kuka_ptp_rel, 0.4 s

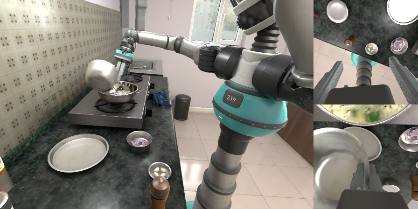R joints 84 105 -77 103 -66 71 -59, 336 -434 279, 44 32 -84, -78 61 -18, 6. L joints 142 -12 -127 34 155 -111 41, 398 -50 528, 0 0 -100, 0 -100 0, 80. Torso joints 323. Camera 525 307 529, -44 -78 -44, -89 46 8

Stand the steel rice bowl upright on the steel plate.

R: PTP_REL {A1 -3.86, A2 -9.66, A3 2.10, A4 6.00, A5 -17.55, A6 1.04, A7 7.66}
R: GRIP(0.0)
L: PTP_REL {A1 0.05, A2 0.05, A3 0.02, A4 0.12, A5 0.01, A6 0.05, A7 0.04}
